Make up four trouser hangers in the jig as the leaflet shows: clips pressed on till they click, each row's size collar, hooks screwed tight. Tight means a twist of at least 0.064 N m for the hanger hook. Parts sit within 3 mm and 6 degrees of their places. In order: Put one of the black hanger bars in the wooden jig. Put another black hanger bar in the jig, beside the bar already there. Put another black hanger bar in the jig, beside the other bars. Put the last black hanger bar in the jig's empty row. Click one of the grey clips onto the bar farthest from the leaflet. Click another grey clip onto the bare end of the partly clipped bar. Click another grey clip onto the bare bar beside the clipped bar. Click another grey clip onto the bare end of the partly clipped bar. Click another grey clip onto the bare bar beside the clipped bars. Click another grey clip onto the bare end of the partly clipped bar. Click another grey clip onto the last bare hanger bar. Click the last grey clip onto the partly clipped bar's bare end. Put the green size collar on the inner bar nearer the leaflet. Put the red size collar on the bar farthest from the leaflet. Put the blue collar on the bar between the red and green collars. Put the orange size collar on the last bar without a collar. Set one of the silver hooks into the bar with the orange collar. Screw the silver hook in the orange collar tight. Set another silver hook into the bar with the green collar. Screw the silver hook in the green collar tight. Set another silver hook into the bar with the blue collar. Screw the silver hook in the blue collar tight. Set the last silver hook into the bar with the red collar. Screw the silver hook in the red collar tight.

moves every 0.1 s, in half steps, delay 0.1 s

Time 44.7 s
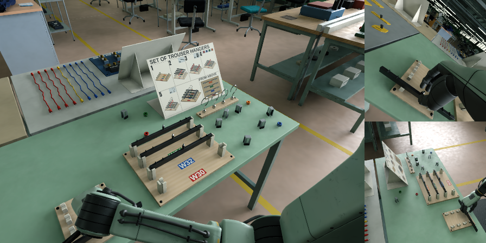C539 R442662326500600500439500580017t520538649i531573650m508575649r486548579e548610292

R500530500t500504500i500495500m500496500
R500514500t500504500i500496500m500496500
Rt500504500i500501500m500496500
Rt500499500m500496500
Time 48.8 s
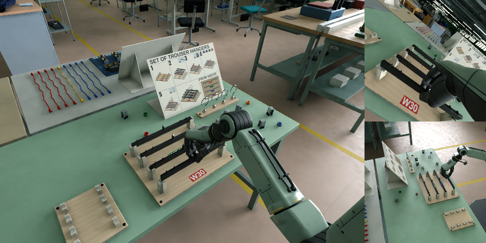C539 R517654386500600500439500580004t519545648i530568649m508568649r486552567e574614288

R500520500
R500518498
R502512498
hold
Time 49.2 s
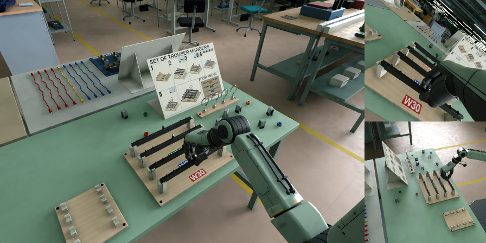C539 R516659386500600501439500580004t519545648i530568649m508568649r486552567e575614288

hold
hold
Rt501511497i499493498m500494498
R500500498t500501500i500500501m500499500
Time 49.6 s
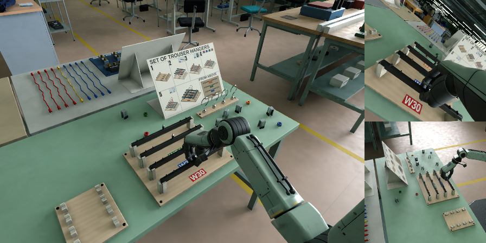C539 R516659386500600501439499580004t519545648i530568649m508568649r486552567e575614288

R500498498t500499500i500501500m500501500
R502498498498498500500
Rt500500499i500501499m500501499
R500494500500500500500t500499499
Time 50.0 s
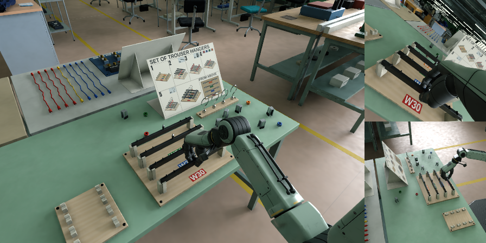C539 R517659386500600500439500579009t519543648i530571650m508571650r486552567e574614288

R500476500t500494500i500504500m500504500r500500501
R500456500t500490500i500509500m500509500r500498505
R504442502500502500500t500487500i500512500m500511500r500496508
R508442506500504500500t500488500i500512500m500511500r500497508
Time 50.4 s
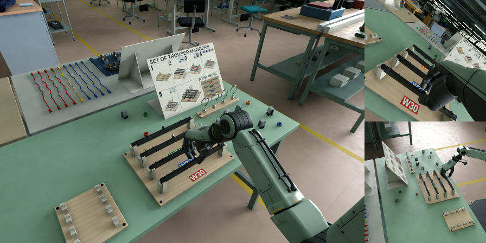C539 R517652386500600500439500579022t519536648i530577650m508577650r486551570e574614288

R518458513500508500500t500489500i500511500m500511500r500499507
R525480517498512500500t501489500i500511500m500511500r500500505
R518494511t501489500i500511500m500511500
R506498504i500506500m500507500
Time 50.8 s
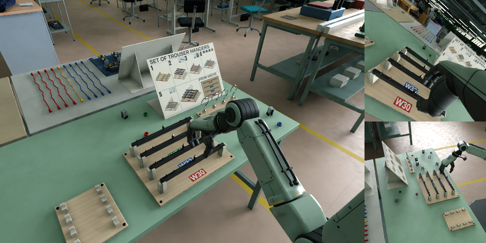C539 R521644389500600500445500583050t519522648i530591650m508591650r486549579e573614291

hold
hold
R500500498500502500500
hold
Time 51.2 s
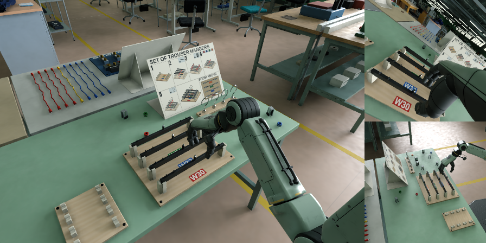C539 R521644389500600500445500584060t520517648i530596650m508596650r486549579e573614291

R500500500t500499501i500502501m500499500
Rt499493502i498509502m499488496
Rt499484502i494517502m498466475
Rt500476500i494524499m499459452
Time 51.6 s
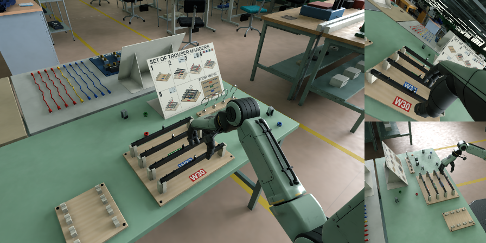C539 R521644389500600500445500584065t519509650i528605652m507581643r486549579e573614291

Rt501480498i493516498m501473453
Rt500486497i494511496m501489469
Rt500493498m501499486
Rm500499493
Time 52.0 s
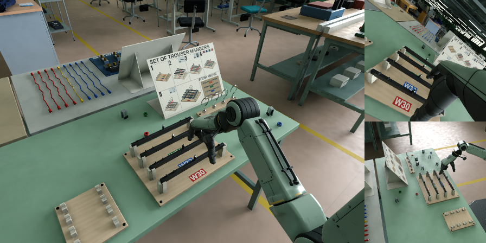C539 R521644389500600500445500584079t519489648i521621650m508553596r486549579e573614291

Rm500500495
Rm500500498
R504500502t500508501i500499500
R510502506t500511501i500495500
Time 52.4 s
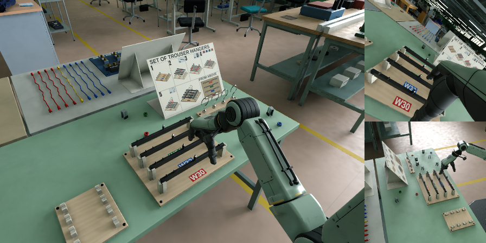C539 R521644389500600500445500584080t519487647i520620650m508553590r486549579e573614291

R518504513t500513501i500493500
R527504517500502500500t500512500i500495498
R537506523500506500500t500511500i500497498
R547506528500510498500t500511500i500496499
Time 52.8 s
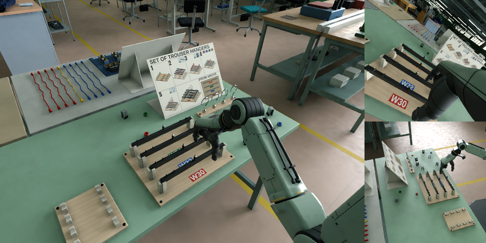C539 R526645392500600500446500584060t520503649i520609650m508553590r486549579e573614291

R551508532502512498500t500511500i500494500
R553508534502516500500t500512500i500491500
R555508534500520500500t500511500i500489500
R555508534500522498500t500510500i500489500
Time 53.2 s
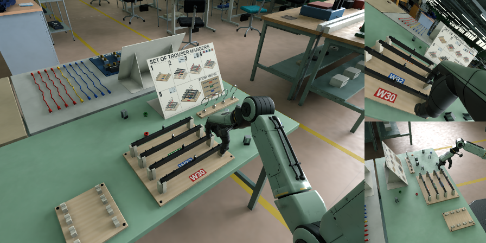C539 R539647400499600500458500591040t520518649i520600650m508553590r486549579e573614294

R555510534500524498500t500509500i500489500
R555508534500526498500t500508500i500489500
R555508534502526498500t500498500i500498500
R555508534502526498500t501506499i501491499m500500498r500500499
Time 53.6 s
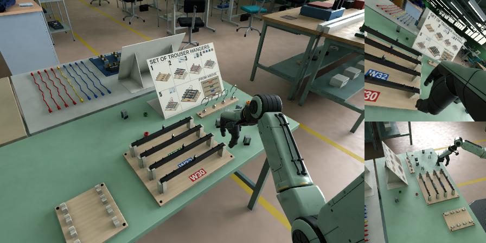C539 R550649407500600499473501596025t519527649i520588650m508553590r486549579e573614296

R555510534500524500500t500499500i500498500m500499500r500500501
R555510534500524500500t500503500i500496500m500499500
R557508534502522498500t500506499i500494499m500500499r501500500
R555508534502520498500t499499500i499500500m500501500r501500500
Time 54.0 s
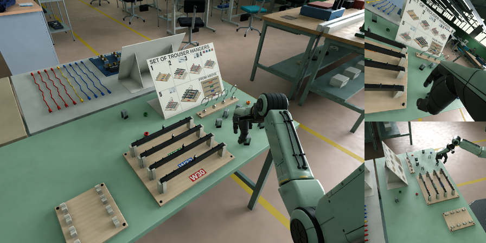C539 R562651414499600500492500600022t520528648i520585650m508552589r486549580e574613301

R553508534500516498500t500501500i500498500
R549506530500512498500t501507499i501492499m500500499r500500498
R543506526500508498500t500499500i500499500m500500501r499500500
R533506521502506498500i500502500
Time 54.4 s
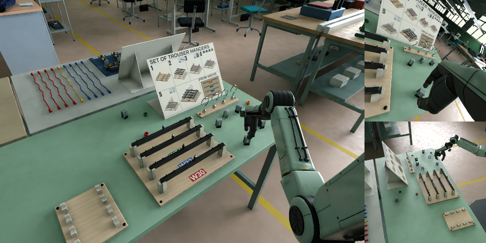C539 R574653421500600499503501600014t520533648i521579649m508552588r487549579e575612306

R525504517t499495501i499506501
R518500511r500500501
R510500506500500500500i499501500
R504502502
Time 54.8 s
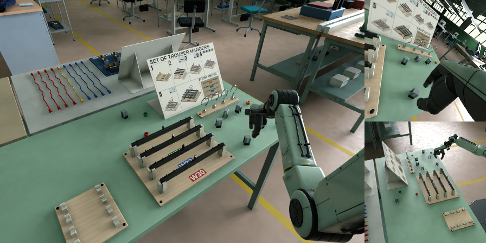C539 R579654425500600500505500600021t519528649i520584650m508553590r486549580e576612309

hold
hold
hold
hold
R492518512500498500500t500503500i500498500
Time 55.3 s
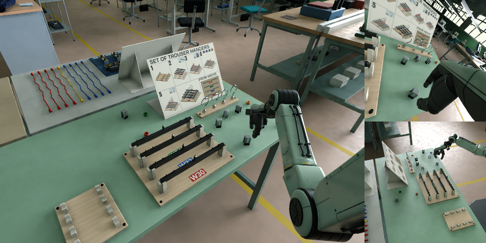C539 R579654425500600500505500600021t519528649i520584650m508553590r486549580e576611310

R485536523500496500500t500505500i500496500
R489548520t500505500
R496552508t500504500i500496500
R498544500t500504500i501496500
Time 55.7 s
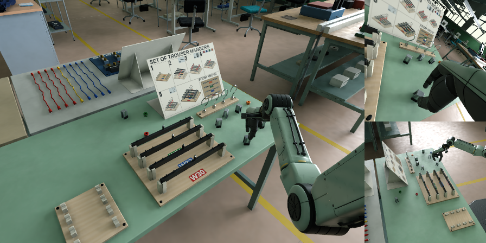C539 R577664428500600499503501600014t520533649i520580650m508553590r486549580e576611312

R500528498t500504500i501496500
Rt500504500i501496500
R500504500t500504500i500496500
Rt500504500i500496500
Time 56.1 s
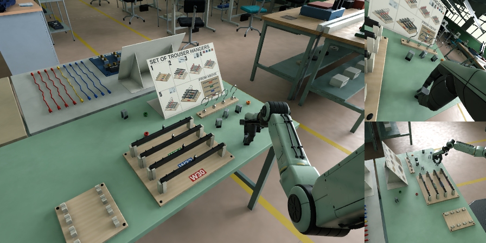C539 R577667428500600500503500600008t520538649i521576650m508553590r486549580e576611312

Rt500504500i500496500
Rt500502499i500498499
Rt501508497i501492497m500500497r500500497
Rt501513496i502487496m500499496r500500496
Rt501515496i502486496
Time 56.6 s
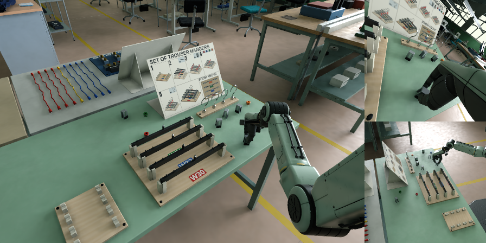C539 R577668428500600500503500600005t520539648i521573650m508553588r486549578e576611312

Rt501514496m500500496r500500496
Rm500500496
R500494500m500500496r500500497
R500474500m500500496r500501497
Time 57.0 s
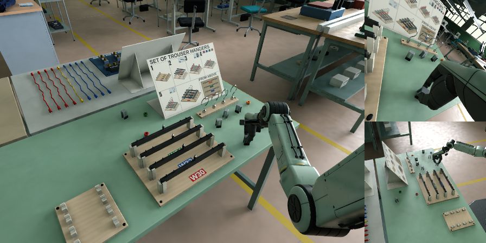C539 R577667428500600500503500600003t519540648i521573650m508552583r486549574e576611312

R496452498500496500500
R475436483500486500500m500500496r500501497
R449430466500476500500
R424434449498466500500m500500497r500501497
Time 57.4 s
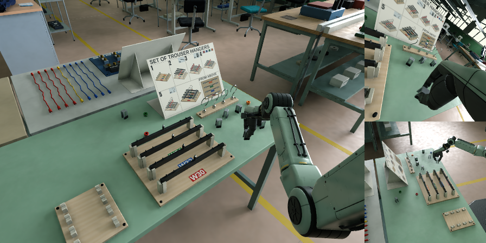C539 R573656426501600501496499600003t519540648i521573650m508552579r486550571e576611311

R408442439498460502500
R402450436498456502500m500501498r500501498
R402460434498454500500
R406476439498456502500
